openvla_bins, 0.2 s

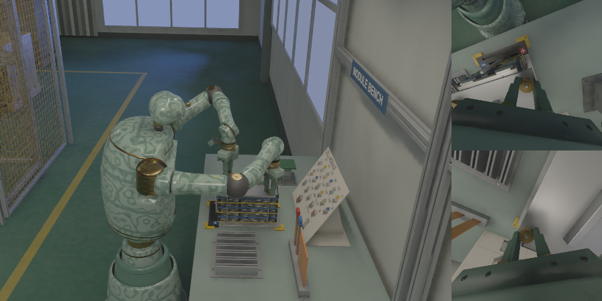R 188 173 1919, -2 90 43, -62 -35 71, 27. L 9 99 2067, -2 91 42, 54 -35 77, 27. Base. Camera 1155, 2 -90 -43

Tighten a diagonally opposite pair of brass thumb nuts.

128 128 128 129 89 110 88 128 128 128 129 88 109 88 128 128 128
